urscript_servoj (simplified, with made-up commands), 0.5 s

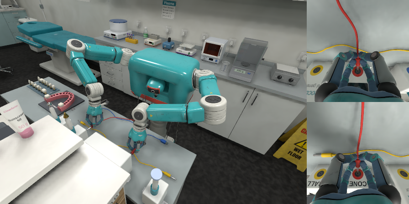R joints 102 56 -104 111 87 -61 35, 468 -191 46, 21 -2 -98, 73 66 14, 12, tips 0 -11 122, 11 0 121, 0 15 123, -15 0 123. L joints 94 43 -88 101 84 -71 32, 486 103 48, 21 -3 -98, -66 73 -16, 11, tips 0 11 122, 9 0 122, 0 -14 123, -15 0 124. Torso joints 409. Base. Camera 860 376 695, -71 -36 -61, -49 87 5
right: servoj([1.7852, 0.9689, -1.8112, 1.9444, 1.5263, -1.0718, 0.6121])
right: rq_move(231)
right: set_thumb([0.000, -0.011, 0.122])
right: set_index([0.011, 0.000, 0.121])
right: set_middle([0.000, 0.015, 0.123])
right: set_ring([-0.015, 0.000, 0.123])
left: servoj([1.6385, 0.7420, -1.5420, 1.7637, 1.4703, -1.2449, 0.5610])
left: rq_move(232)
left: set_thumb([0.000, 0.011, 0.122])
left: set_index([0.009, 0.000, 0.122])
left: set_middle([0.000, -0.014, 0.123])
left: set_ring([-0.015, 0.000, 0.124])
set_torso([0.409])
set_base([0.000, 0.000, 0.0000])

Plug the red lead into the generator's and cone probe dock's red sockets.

right: servoj([1.7821, 0.9665, -1.8060, 1.9255, 1.5494, -1.0762, 0.5871])
right: rq_move(255)
right: set_thumb([0.000, -0.004, 0.118])
right: set_index([0.000, 0.000, 0.115])
right: set_middle([0.000, -0.002, 0.115])
right: set_ring([0.002, 0.000, 0.115])
left: servoj([1.6323, 0.7232, -1.5383, 1.7047, 1.4780, -1.2432, 0.5188])
left: rq_move(255)
left: set_thumb([0.000, 0.002, 0.118])
left: set_index([-0.005, 0.000, 0.114])
left: set_middle([0.000, 0.003, 0.114])
left: set_ring([0.003, 0.000, 0.114])
